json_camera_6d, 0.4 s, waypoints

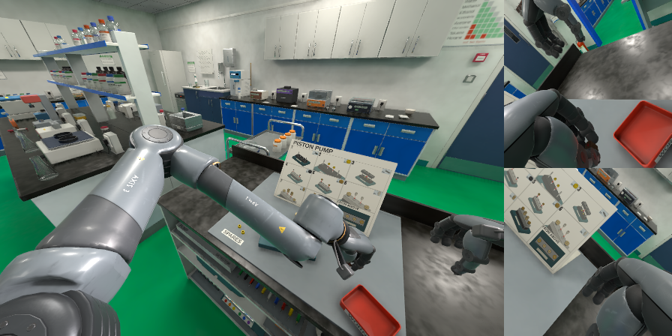R 444 190 377, 0 85 52, 40 -48 78, 57, tips 17 10 124, 27 83 125, 6 84 125, -16 84 121. L 249 249 433, 7 85 53, -98 17 -14, 2, tips 16 -37 123, 25 -59 124, 6 -52 124, -13 -42 57. Base. Camera 583, 0 -85 -52
{"right": {"position": [0.444, 0.190, 0.377], "rotation": [-0.916, -0.208, 0.342, 0.400, -0.476, 0.783], "gripper": 0.057, "thumb": [0.017, 0.010, 0.124], "index": [0.027, 0.083, 0.125], "middle": [0.006, 0.084, 0.125], "ring": [-0.016, 0.084, 0.121]}, "left": {"position": [0.249, 0.249, 0.433], "rotation": [0.209, 0.507, -0.836, -0.976, 0.166, -0.142], "gripper": 0.002, "thumb": [0.016, -0.037, 0.123], "index": [0.025, -0.059, 0.124], "middle": [0.006, -0.052, 0.124], "ring": [-0.013, -0.042, 0.057]}, "base": [0.000, 0.000, 0.000]}

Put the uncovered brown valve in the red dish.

{"right": {"position": [0.445, 0.190, 0.377], "rotation": [-0.916, -0.208, 0.342, 0.400, -0.477, 0.783], "gripper": 0.057, "thumb": [0.017, 0.010, 0.124], "index": [0.027, 0.084, 0.125], "middle": [0.006, 0.083, 0.125], "ring": [-0.016, 0.084, 0.121]}, "left": {"position": [0.291, 0.331, 0.398], "rotation": [-0.122, 0.518, -0.846, -0.990, -0.004, 0.141], "gripper": 0.000, "thumb": [0.018, -0.046, 0.120], "index": [0.024, -0.051, 0.122], "middle": [0.006, -0.051, 0.123], "ring": [-0.013, -0.043, 0.057]}, "base": [0.000, 0.000, 0.000]}
